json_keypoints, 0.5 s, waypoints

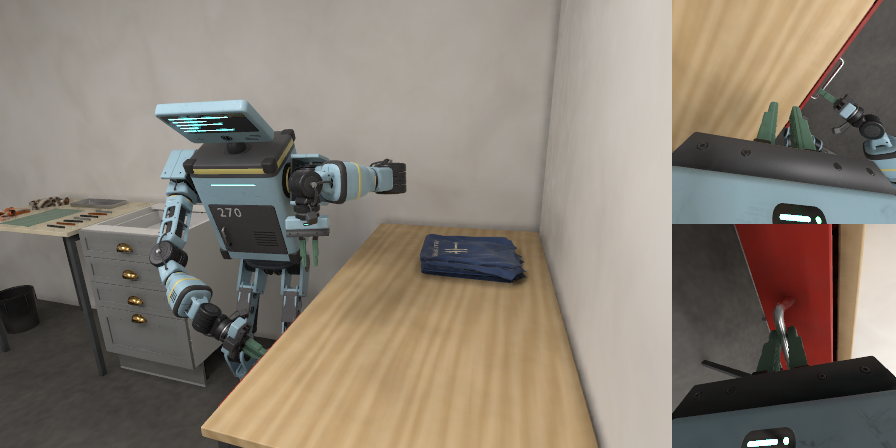R 479 218 741, 9 89 -45, 4 45 89, 12. L 454 375 1035, 9 2 -100, 24 -97 0, 18. Base. Camera 1434 734 1448, -92 -26 -29, -26 96 -5
{"right": {"points": [468.5, 112.1, 795.2, 478.8, 211.3, 726.6, 480.0, 225.7, 754.9]}, "left": {"points": [442.9, 372.4, 1154.9, 458.3, 356.4, 1035.5, 449.4, 393.2, 1035.4]}, "base": [0.0, 0.0, 0.000]}

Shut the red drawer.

{"right": {"points": [473.6, 119.9, 794.3, 486.3, 221.5, 730.8, 487.1, 230.6, 748.7]}, "left": {"points": [443.9, 372.7, 1154.7, 459.2, 356.7, 1035.3, 450.3, 393.5, 1035.2]}, "base": [-0.1, 0.1, 0.000]}
